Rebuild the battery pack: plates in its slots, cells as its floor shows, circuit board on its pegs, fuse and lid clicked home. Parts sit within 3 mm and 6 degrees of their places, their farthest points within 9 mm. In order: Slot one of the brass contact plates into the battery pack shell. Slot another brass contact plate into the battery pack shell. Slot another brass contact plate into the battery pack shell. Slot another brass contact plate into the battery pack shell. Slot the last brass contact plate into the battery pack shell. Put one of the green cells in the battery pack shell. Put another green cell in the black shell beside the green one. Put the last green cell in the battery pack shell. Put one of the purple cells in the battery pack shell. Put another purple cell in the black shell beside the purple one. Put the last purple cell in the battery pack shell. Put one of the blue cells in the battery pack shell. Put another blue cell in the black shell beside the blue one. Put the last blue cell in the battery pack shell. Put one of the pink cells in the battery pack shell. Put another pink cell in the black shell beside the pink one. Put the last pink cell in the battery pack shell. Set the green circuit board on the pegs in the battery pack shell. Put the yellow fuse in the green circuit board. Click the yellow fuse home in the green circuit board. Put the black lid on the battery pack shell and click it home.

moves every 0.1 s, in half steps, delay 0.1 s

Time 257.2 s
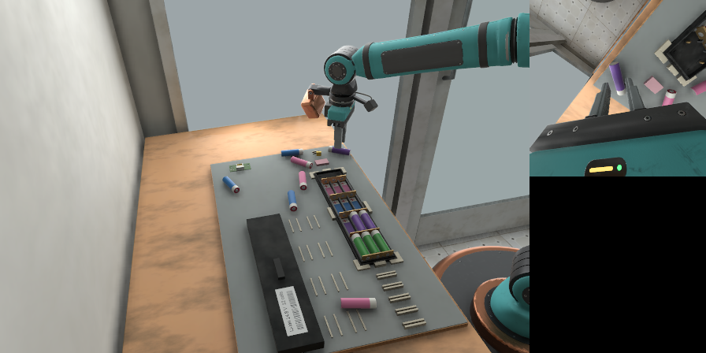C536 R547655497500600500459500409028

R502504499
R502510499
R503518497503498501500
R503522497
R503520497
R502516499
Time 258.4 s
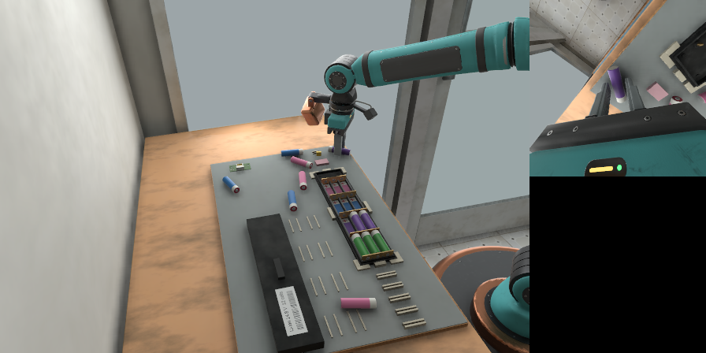C536 R546661497500600501460501409028

hold
hold
R502494499
R502488499
R504478498
R504466498
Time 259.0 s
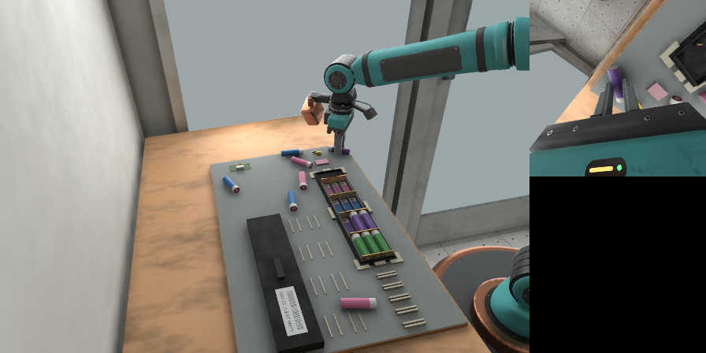C536 R546660497500600501460501409017

R502462490500504500500
R499460474501510497500
R497468444503520497500
R495480410506530493500
R495490379507542492500
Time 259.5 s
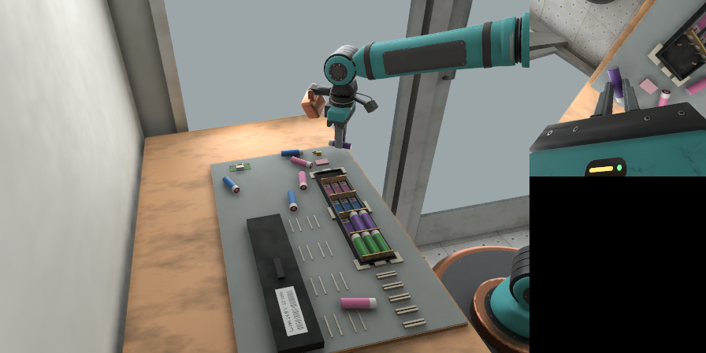C536 R546653491502600502453502412017

R493494359507548489500
R492496350510552489500
R492498345511554489500
R491498344513554491500
R490496343514554491500
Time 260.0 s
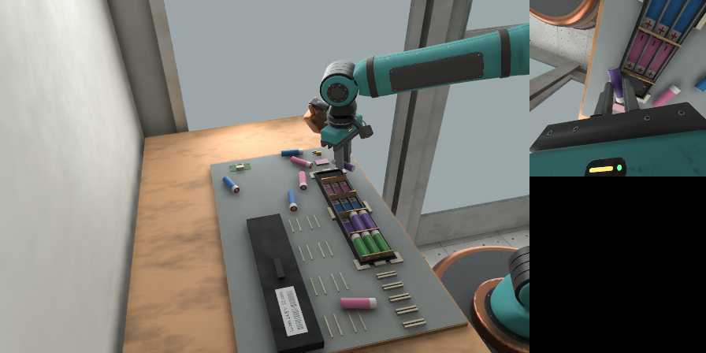C536 R544652459511599507424514436017

R491496346515552491500
R490498346515552491500
R492500360513548493500
R493500380511540494500
R496500413508530496500
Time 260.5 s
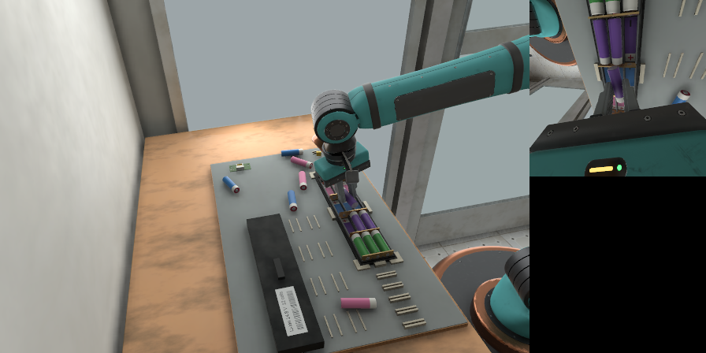C536 R541652426521597513407524472017

R498502446505518497500
R501504474
R501506492
hold
hold
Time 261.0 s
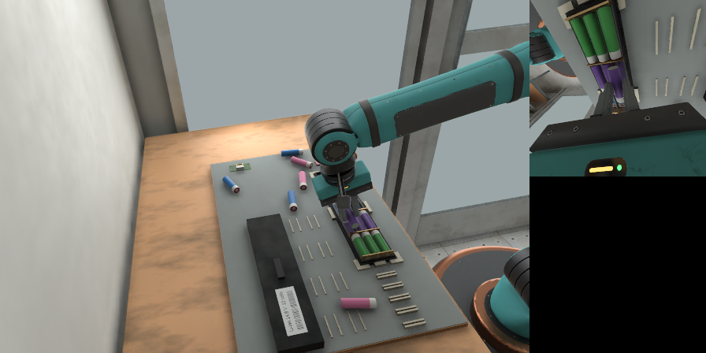C536 R541653417524596514405527483017

hold
R502502498
R502504498
R503510496
R503510496
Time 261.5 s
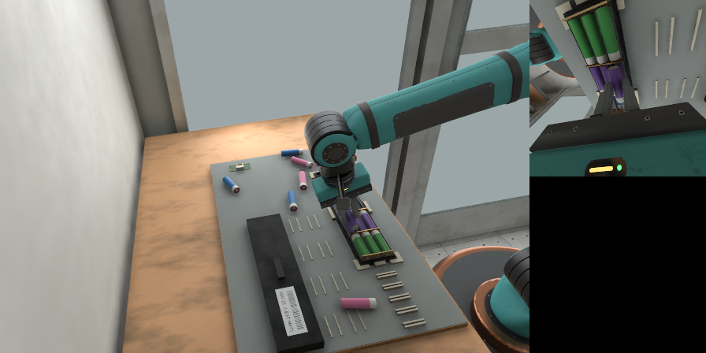C536 R541655417524596513405527483017

R502514498494502499500
R502514500488502498500
R502512502486500498500
R502508500488500498500
R502504498
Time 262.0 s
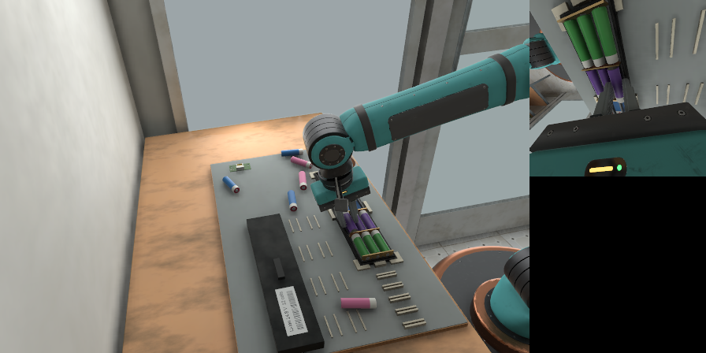C536 R541658417526596507405527481017

hold
hold
hold
hold
R502498500500500500509
hold
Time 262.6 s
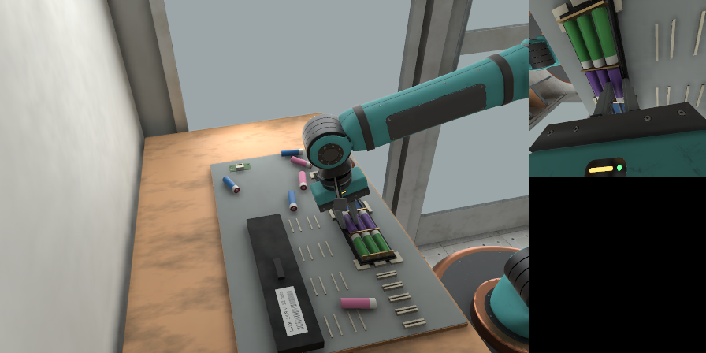C536 R541659417526596505405527481019

hold
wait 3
R504492501
R502486500
R502478502
R495474505500500502500
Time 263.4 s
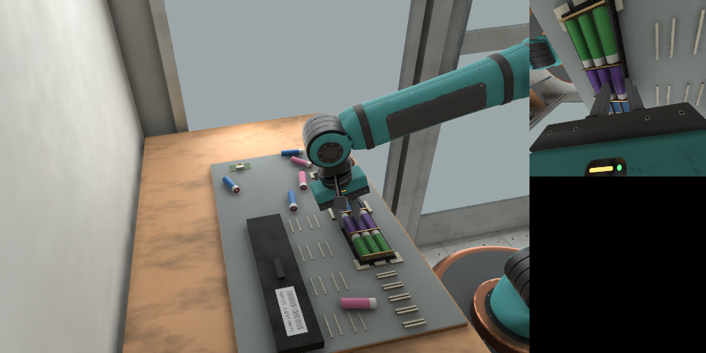C536 R541657417526596505405527481026

R480474517499502506500
R461480531500506512500
R433488552499508518500
R412494571498512522500
R397498582496512526500
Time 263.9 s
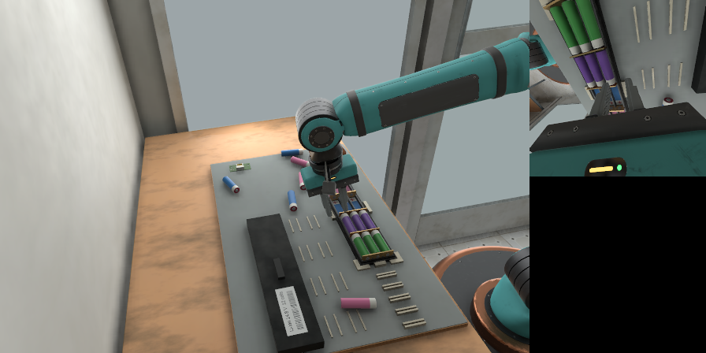C536 R530653425517598503403518485026

R394498585496514528500
R408498573497512526500
R427500558498510520500
R455504536499506512500
R476506520
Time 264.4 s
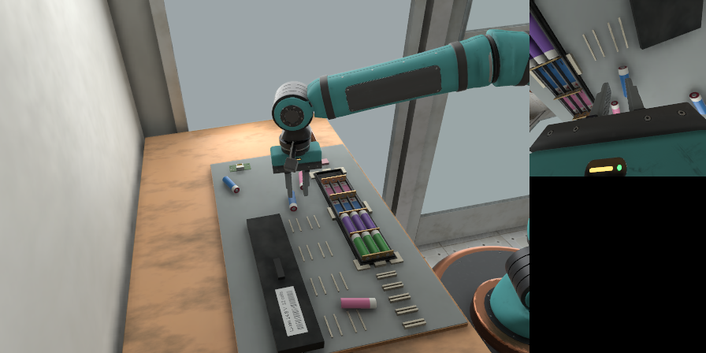C536 R511654440502600500400502493026

R494504506502500504500
R500502502
hold
R502500500
hold
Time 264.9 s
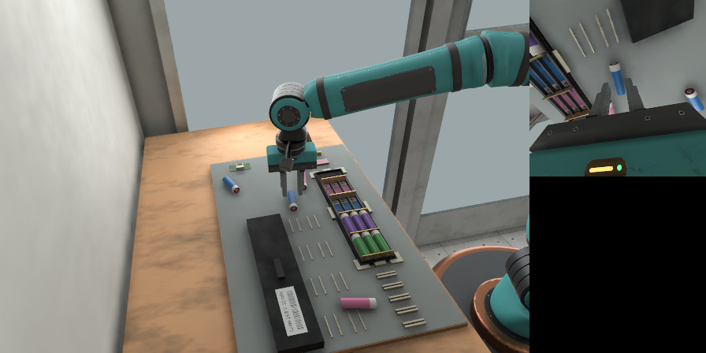C536 R510655441500600500400500493026

hold
hold
R502502498
R504508496500502500500
R504516496
R504522496
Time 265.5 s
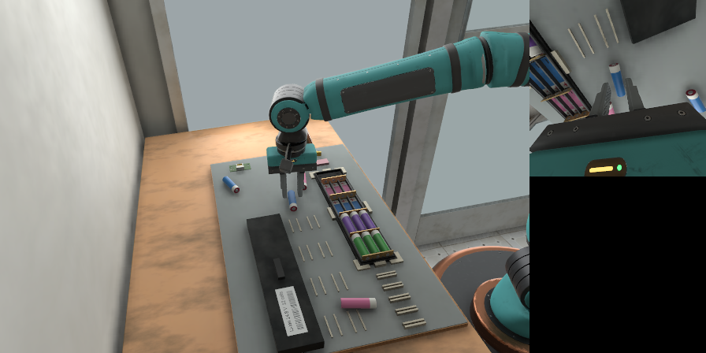C536 R510657441500600500400500494026

R502522498
R502516500
R502508500
hold
hold
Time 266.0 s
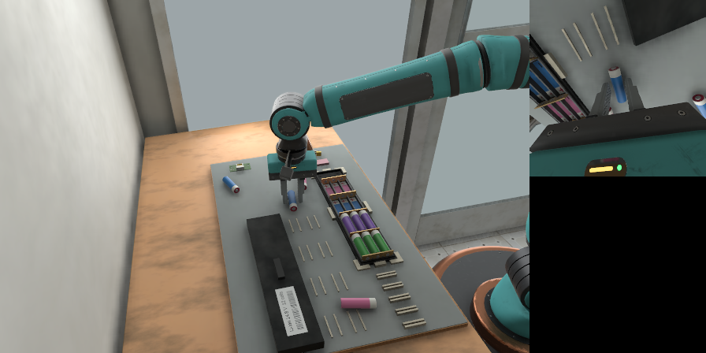C536 R510661441500600500400500494026

hold
R502496500498500502488
hold
hold
hold
hold
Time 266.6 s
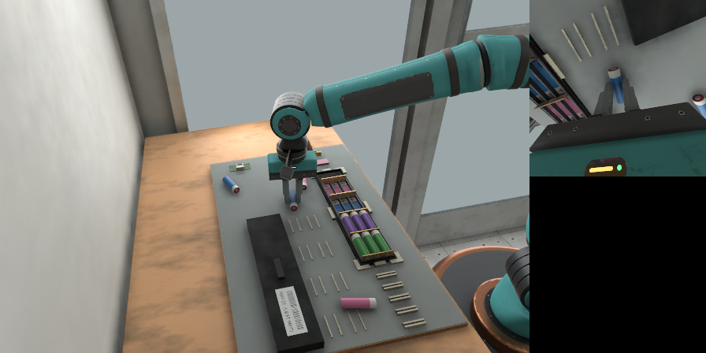C536 R510661441500600499400500494017

R502492498
R502484498
R502472498
R504462500502498500500
R508458500502486500500
R514462499502472500500
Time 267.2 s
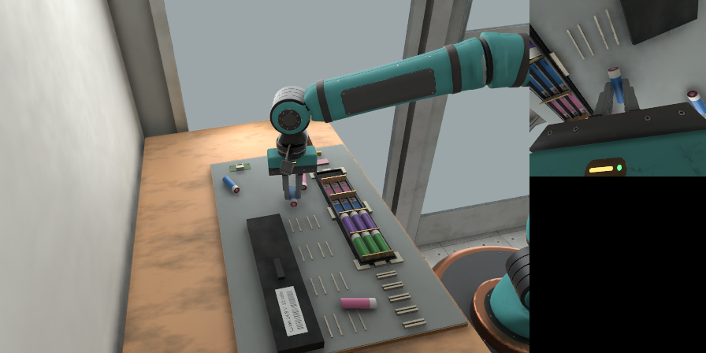C536 R510655441500600500400500492017

R524474496502448500500
R533484494502428500500
R540492494502408500500
R544496494503398499500
R546496494503394499500
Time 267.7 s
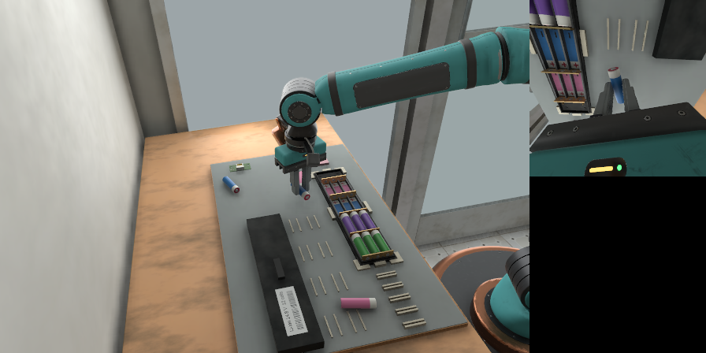C536 R516652440499600501420500440017

R546498494504392498500
R545498495504392499500
R547498494503392498500
R548496493504392498500
R548496493503392497500
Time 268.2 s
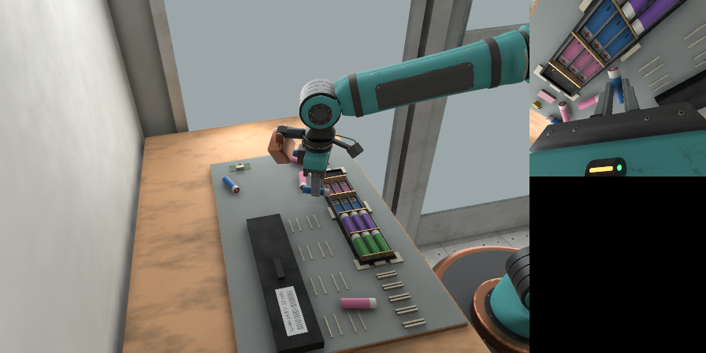C536 R526652439499600504490504401017

R546496495504392496500
R546498495504392494500
R545496494503392495500
R546496494504392495500
R547496495503392495500
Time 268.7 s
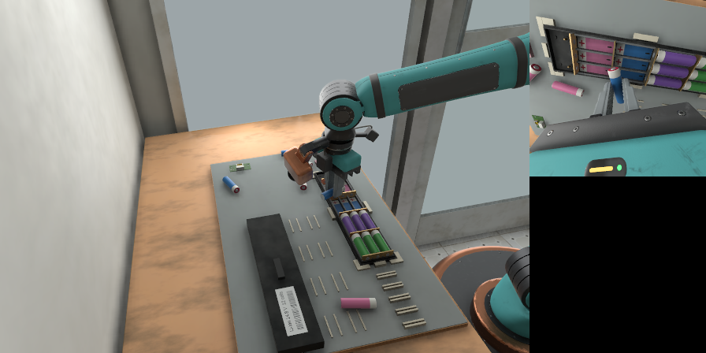C536 R536652438499600506567505426017

R547498494504392493500
R545498494504394492500
R544498493505398493500
R538498494505410494500
R532498497503428495500
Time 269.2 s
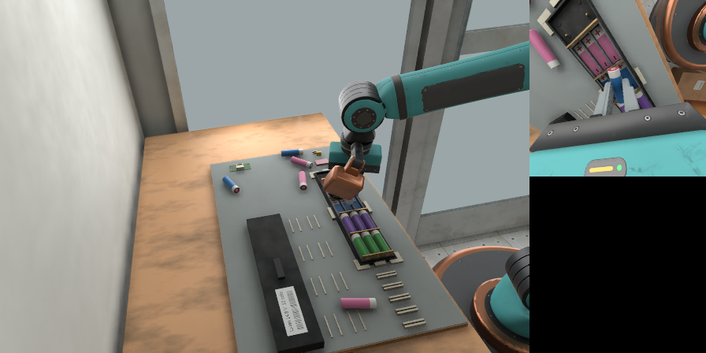C536 R545652436498600508600503497017

R522502498502452496500
R512504499500474496500
R506504499
R502504498
hold
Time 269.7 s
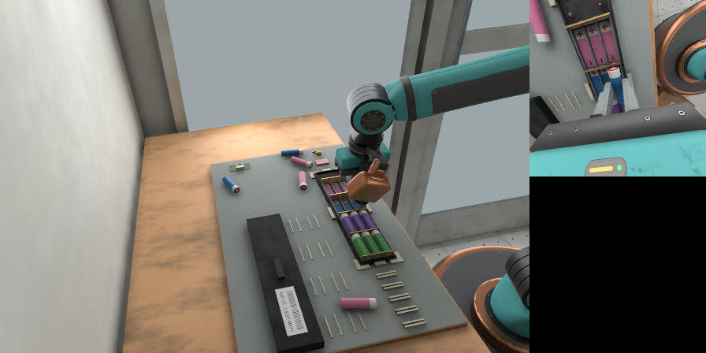C536 R548654436498600508598500519017

hold
R502498500500498500500
hold
hold
R502500500
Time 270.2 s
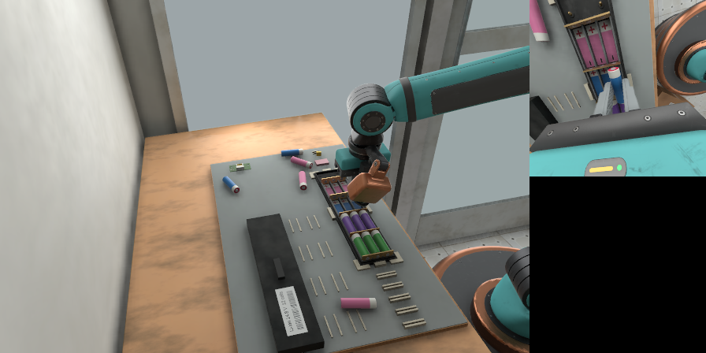C536 R548654436498600508598500520017

R502502500501500502500
R502508499
R503512497
R502518499494500499500
R502522500486500497500
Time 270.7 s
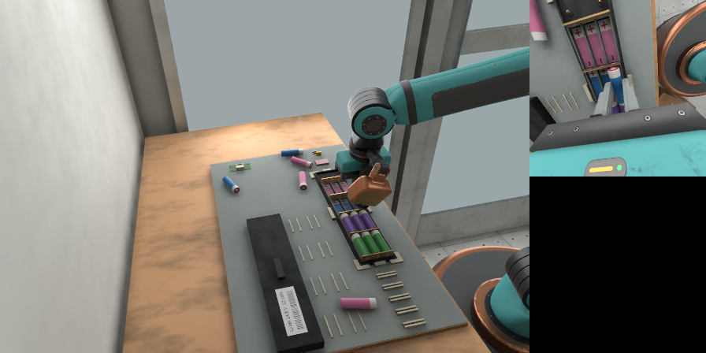C536 R548656436498600508598501520017

R501520502484500496500
R502512500488500497500
R502504500
hold
hold
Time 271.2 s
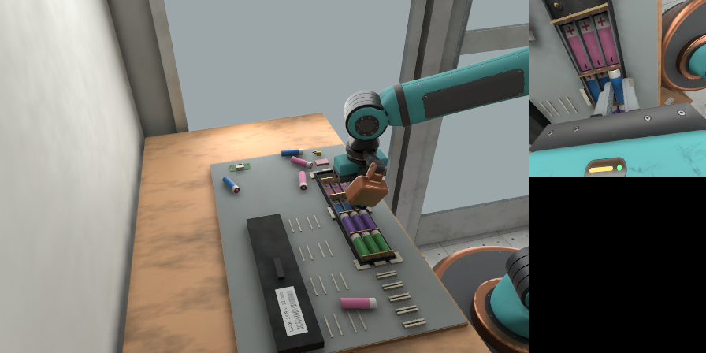C536 R548659436500600501598500520017

hold
R502498500498500502510
hold
R502498500500500500500
hold
hold
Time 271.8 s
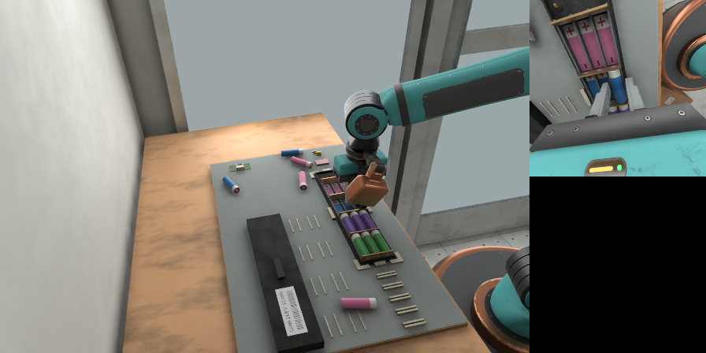C536 R548659436500600500598500520027

hold
R502492498
R502484500
R502476502500502500500
R496470511500508500500
R484472529500524500500
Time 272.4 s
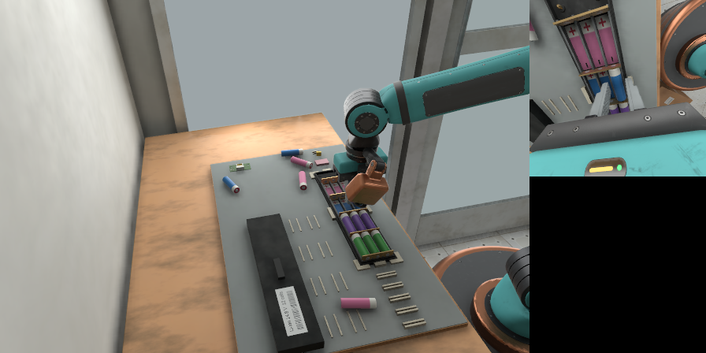C536 R548657436500600500598500519027

R469476555500544502500
R450486585500568502500
R437494609500586500500
R428498624500598500500
R425498631500602500500
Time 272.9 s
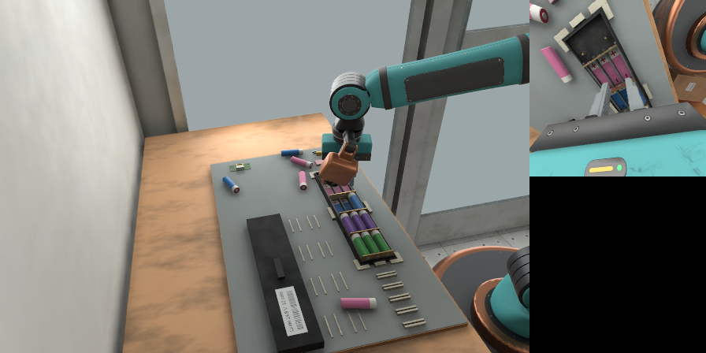C536 R538653452500600500597500475027

R424498631501604502500
R425496632501604502500
R425498630501604502500
R428498625500600500500
R438500608501586498500
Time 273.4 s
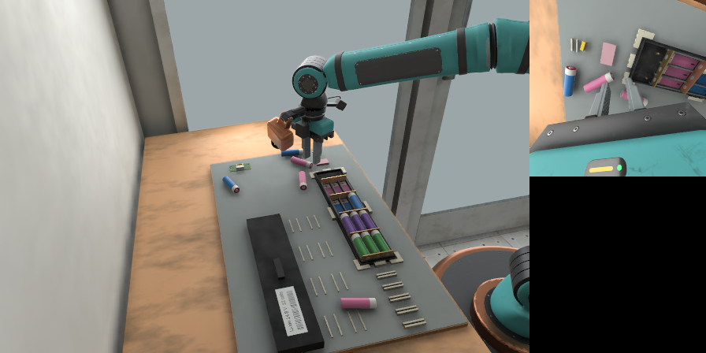C536 R521653481500600499550500413027

R452500588503568499500
R469502555502544501500
R485504530502524502500
R494504511
R500502504
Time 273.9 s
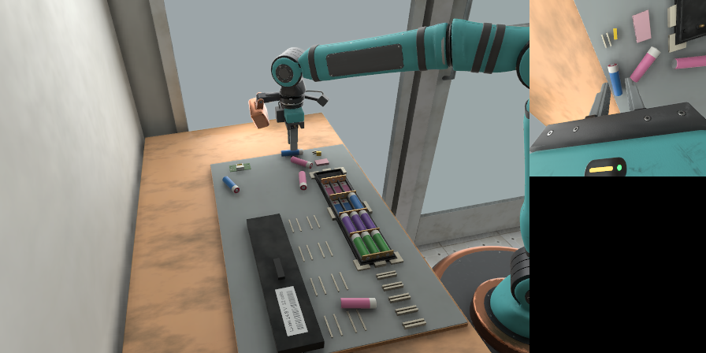C536 R512655496500600499511499401027

R502500500502500500500
hold
hold
hold
R502502500500502500500
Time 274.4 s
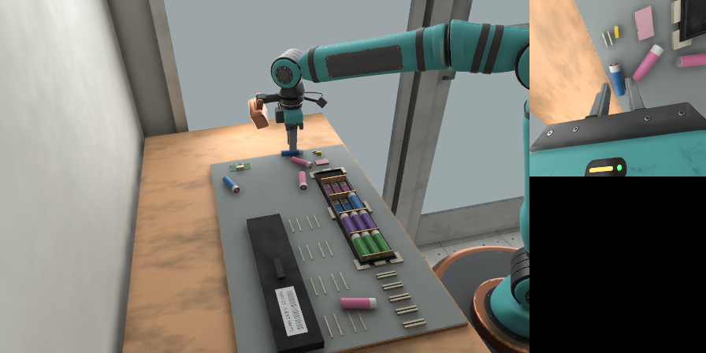C536 R512655497500600500511500401027

R502508500500504500500
R504518500500506500500
R504522500
R504522500
R502516500
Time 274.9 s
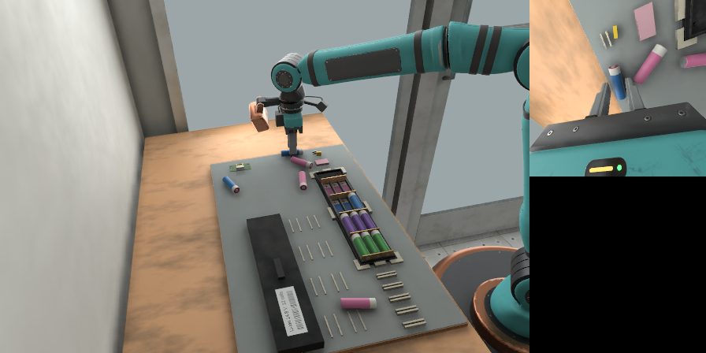C536 R512659497500600500508500400027

R502508500
hold
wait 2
R502498498500500500487
hold
hold
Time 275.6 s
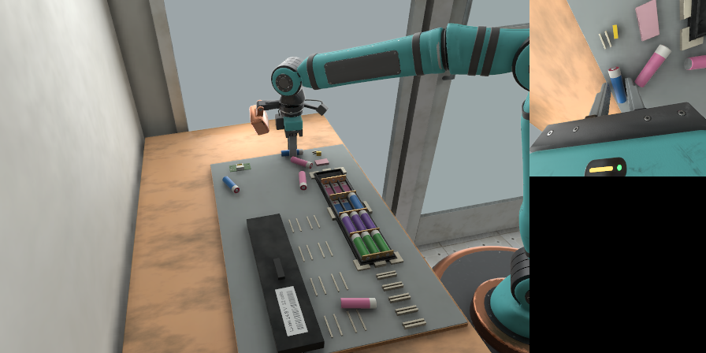C536 R512661497500600500508500400018

hold
R502494500
R502486500
R502476498
R504464498
R509460489500492500500
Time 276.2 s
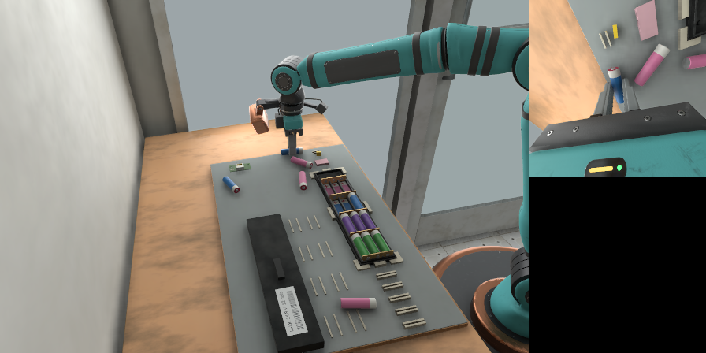C536 R512659497500600500508500400017

R516460473500478498500
R529468442503456494500
R546480411504432488500
R558490383503412484500
R567494368502400482500
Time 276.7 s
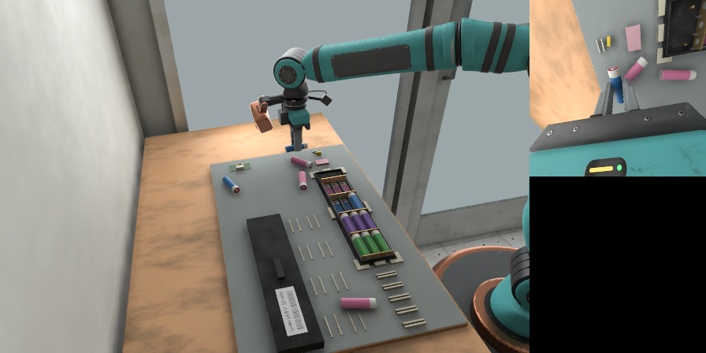C536 R518652486504600502537501407017

R570496363499394479500
R573498360495392476500
R571498359492392474500
R570498359490392473500
R565498369489400474500
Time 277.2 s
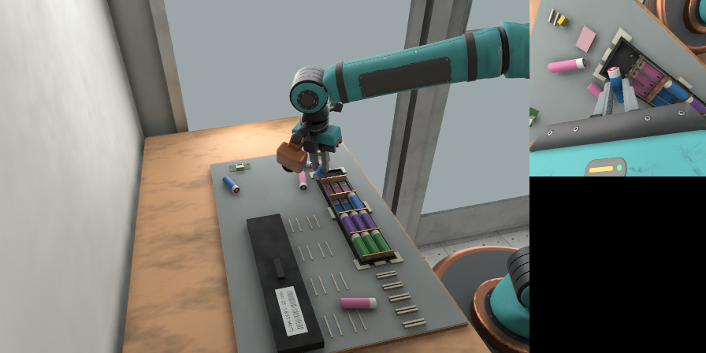C536 R532652455516598510592488463017

R559498387488416478500
R545500416490438483500
R528502447492462488500
R514506474495480493500
hold
